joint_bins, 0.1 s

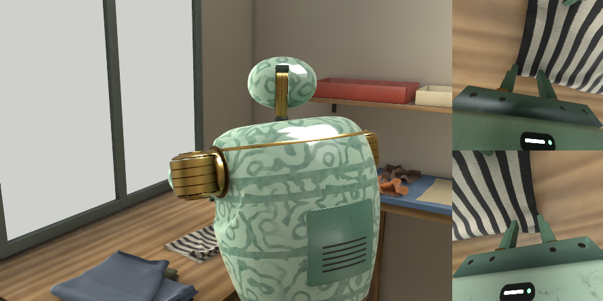R joints 91 32 -97 106 103 -95 81, 478 -118 23, 1 0 -100, 40 -92 0, 40. L joints 88 -13 -86 41 105 -99 -72, 586 -71 24, 0 0 -100, -40 92 0, 40. Torso joints 203. Base. Camera -854 647 685, 87 -44 -25, -45 -89 -1

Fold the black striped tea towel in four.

126 128 128 127 126 129 127 92 127 126 128 124 127 130 125 92 128 128 128 128
